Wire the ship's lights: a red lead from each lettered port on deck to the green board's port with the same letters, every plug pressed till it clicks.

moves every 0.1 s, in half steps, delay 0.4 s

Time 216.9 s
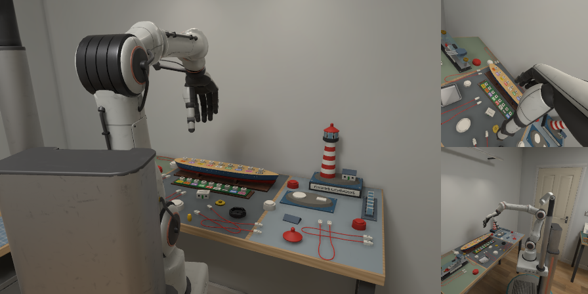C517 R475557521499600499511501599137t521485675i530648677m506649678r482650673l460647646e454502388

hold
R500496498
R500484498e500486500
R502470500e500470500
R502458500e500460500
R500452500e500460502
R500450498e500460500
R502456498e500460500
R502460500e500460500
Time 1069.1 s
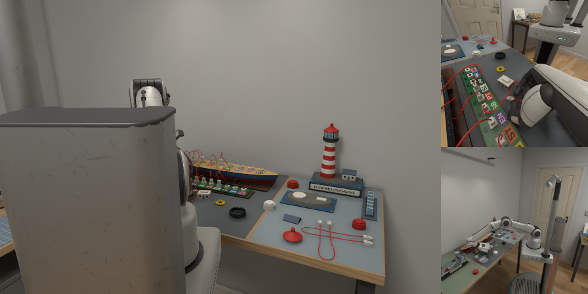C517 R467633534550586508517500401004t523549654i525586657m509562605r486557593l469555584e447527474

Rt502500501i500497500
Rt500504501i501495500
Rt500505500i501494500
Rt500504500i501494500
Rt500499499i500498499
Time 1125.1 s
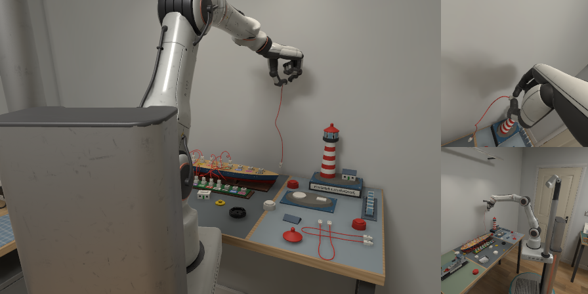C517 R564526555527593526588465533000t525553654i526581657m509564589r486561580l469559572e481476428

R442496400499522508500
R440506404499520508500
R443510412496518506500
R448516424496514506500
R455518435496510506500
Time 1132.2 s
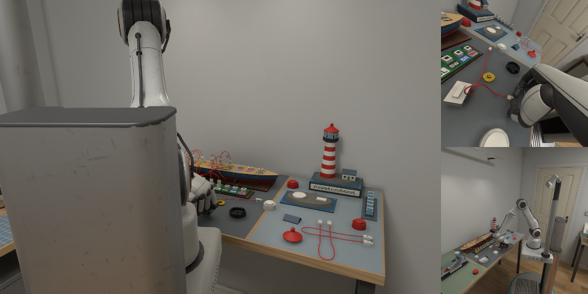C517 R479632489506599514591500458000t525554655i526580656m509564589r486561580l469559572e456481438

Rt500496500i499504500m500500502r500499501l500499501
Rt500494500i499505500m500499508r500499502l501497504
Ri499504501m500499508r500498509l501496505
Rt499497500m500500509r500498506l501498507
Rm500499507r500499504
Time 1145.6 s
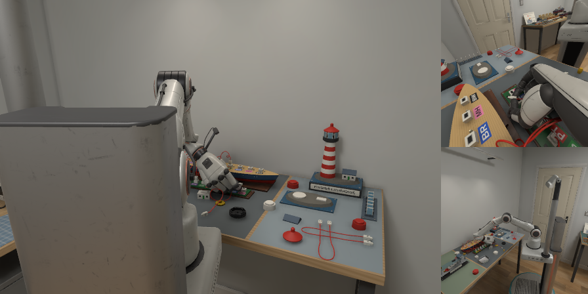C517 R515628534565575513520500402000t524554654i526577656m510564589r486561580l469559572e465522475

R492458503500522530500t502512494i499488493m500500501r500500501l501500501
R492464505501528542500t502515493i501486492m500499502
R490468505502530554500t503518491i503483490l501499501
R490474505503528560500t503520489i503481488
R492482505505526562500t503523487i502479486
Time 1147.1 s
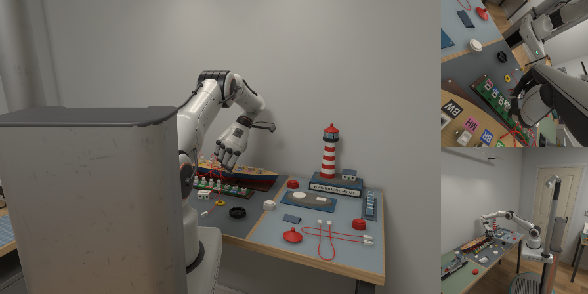C517 R503612538461591513466499406000t523554654i527577656m510564588r486562579l469559571e498523470

R494522498503504510500
Rt504522488i504479487
Rt503518491i503482490m500501499l500501500
R500498498500500498500t503514493i503486492m500501498r499501498l500501499
R500500498t502511495i502489494m500500499r499500499
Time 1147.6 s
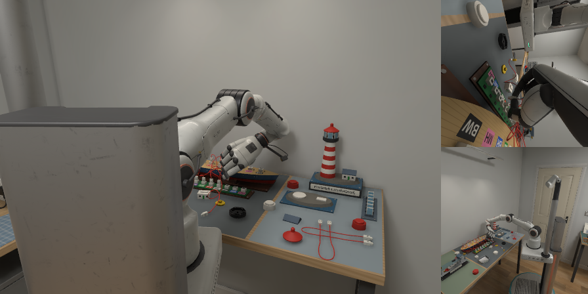C517 R499618539432569526456489411000t523554654i527577656m510564588r486562579l469559571e509536469

Rl501500500
Rm500500501r500500501l501499501
hold
hold
R500504498500504500500
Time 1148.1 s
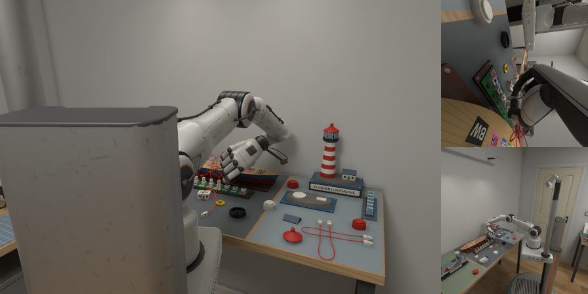C517 R499619539431568526455489411000t524554654i529577657m510565587r485562578l468560571e509536469

R500512498498508502500
R498514498498510502500
R498510498498508502500
R498506498t502514493i503486492m500499501l501500501
R498506498t502512494i502488493
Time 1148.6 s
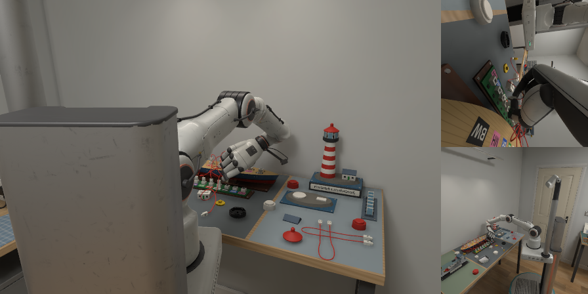C517 R499620539432568527454489412000t523554654i526577656m510565588r485562579l468560572e509536469

R500504500i502488494
R502502498t503513494i503487493
R500502498r500499500
R498502498t503515492i503485491
Rt503518491i502482489
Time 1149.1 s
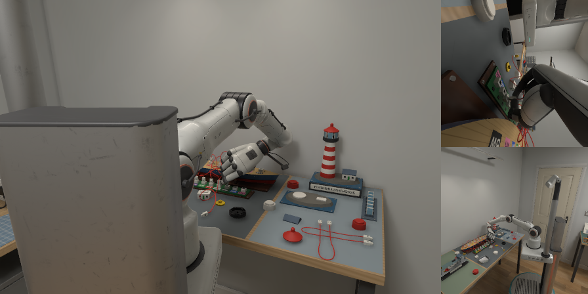C517 R499623539432567530450487414000t523554654i526577656m510564589r485562579l468560572e510537468

R500504498t503520489i501480488
Rt504523488i502478486
Rt505525486i504476484
Ri504476484
hold
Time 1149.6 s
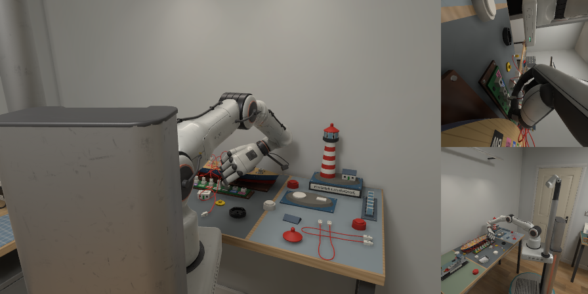C517 R499623539432567530450487415000t523554654i529577656m510564589r486561579l469560572e510537469

hold
hold
R500504496
R502506496
hold
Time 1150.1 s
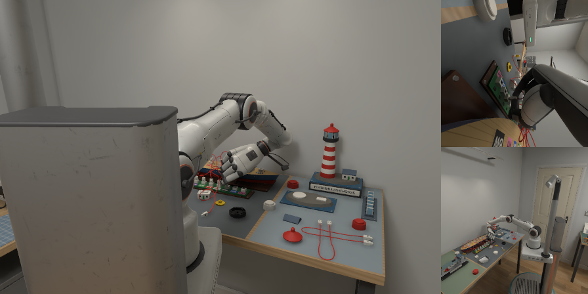C517 R499624539432567530450487414000t522554654i526577656m510564589r486561579l469560572e510538469

R502508496
R502508496
R504508496
R504510496
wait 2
R504508496502500502500
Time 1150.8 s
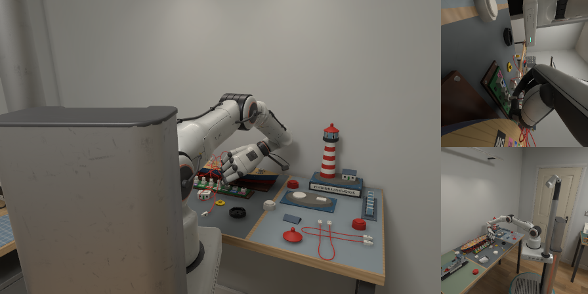C517 R499624539432567530450487415000t522554654i526577656m510564589r486561579l469560572e510538469

R504510494504500506500
R506510494504500506500
R506510494504498506500
R506512494
R506514494
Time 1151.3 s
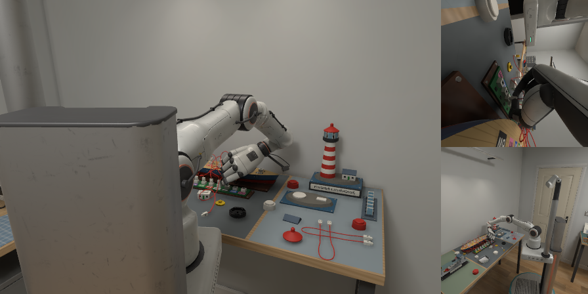C517 R500624539432566531449487415000t522555654i526578656m510564589r486561579l469560572e511538468

R506514494500500500500
R506514494
R506514494
hold
hold
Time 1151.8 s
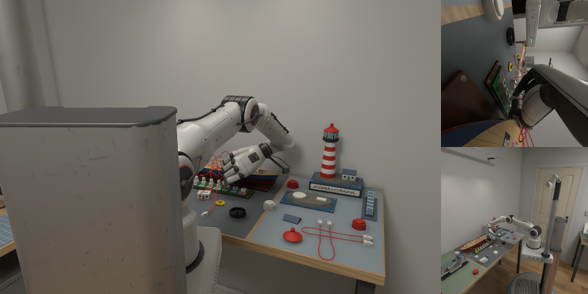C517 R500624539429563532450488414000t521555653i526578656m510564589r486561579l469560572e512540468

R504510496
R502506496
R502504496
R500502496
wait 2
Rt505519491i504481489
Rt502507497i501493497
Rt500499500i500501500
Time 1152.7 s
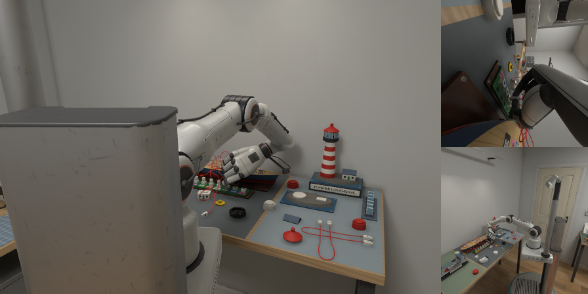C517 R500624539430563532450488414000t521555654i526578657m510564589r486561579l469560572e512539468

R500502498t500499500
Rt500498500i500501500
Rt501498500i500501500
Rt501495500i499505500m500499503r500499502l500499502
R500498498t502495500i499506499m500499508r500500505l500500504
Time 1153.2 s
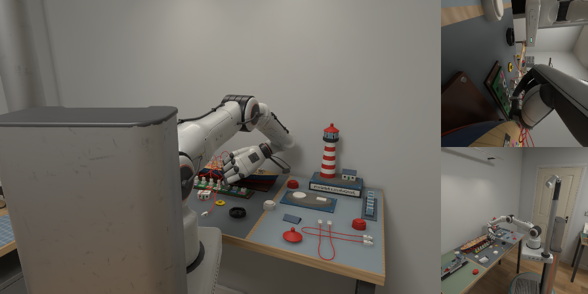C517 R500624539430563532450488414000t520553654i526579657m510564589r486561579l469560572e512539468

Rt503498500i500504499m500497510r500498505l501499505
Rt503500501i500501500m499499510r500497509l502497508
Rt503500501i500499500m499500503
Rm500500503r500501505l500499503
Rm500500503r500500503l500500503
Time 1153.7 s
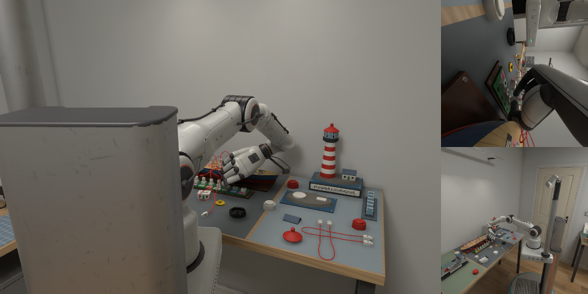C517 R500625539429563532450488414004t522549654i525585656m510562595r486560583l468559575e512539468

R498496498498500496500
R498496500497500492500m500501503r500499502
R496494500497500492500
R496496498495500492500t499499500
hold
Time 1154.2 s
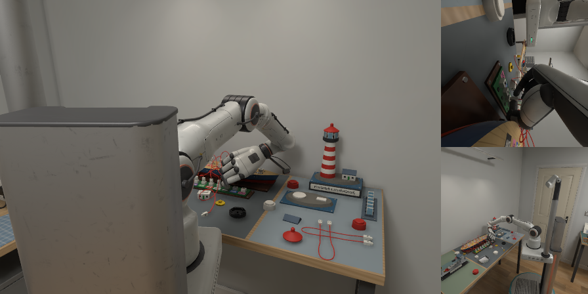C517 R500625539430564532450488414003t525549655i525585657m509561603r486558592l469556583e512539468

Rt499500500
R500498498
hold
hold
hold
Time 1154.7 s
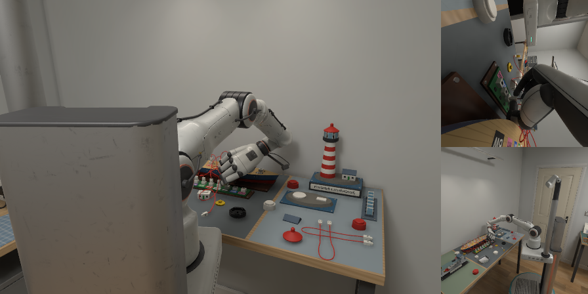C517 R500624539434569530449488415004t525548655i525585657m509562605r486557593l469556584e510536468

R498498498
R498496496
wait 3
R498498500t500503500i500497500
R498498502t500505500i500495500
hold
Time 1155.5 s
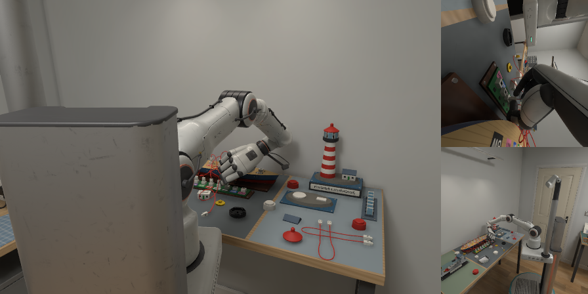C517 R500624538434568530449488415004t524549655i525585657m509562605r486557593l469556584e510536468

Rt500504500i501495500
R498498498t500499500i500499500
Rt500500499i500498499
Rt501503498i501496497m500500496r500500497l501500497
Rt501505497i501495497r500500496l501501496
Rm500500495r500500496
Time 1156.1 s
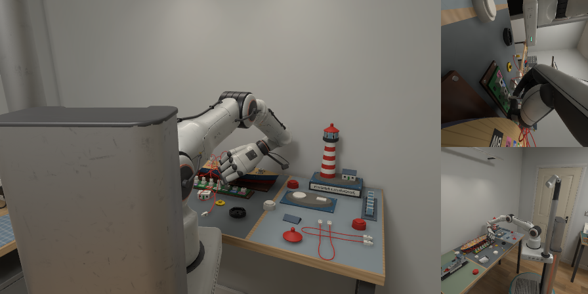C517 R500624539434568530449488415000t524553655i526581657m509562605r486557593l469556584e510536468

Rt501505498i501495498m500500495r500500496l501501496
Rr500500496
Rm500500496r500501496l500501497
R502500496m500500496r500501496l500501497
hold
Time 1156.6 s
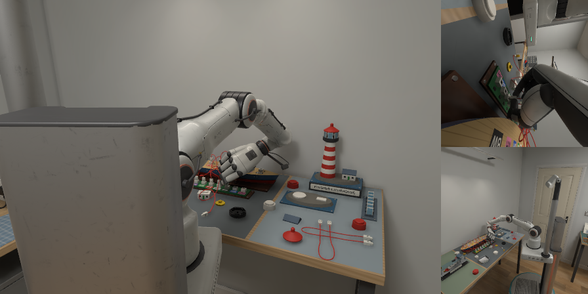C517 R499624539434568530449488415000t525553654i526580656m509562601r486557590l470557581e510536468

R502502498m500500496r500501496l500501497
hold
R500500498m500501497r499501497l500501497
hold
Rm500502498r499502499
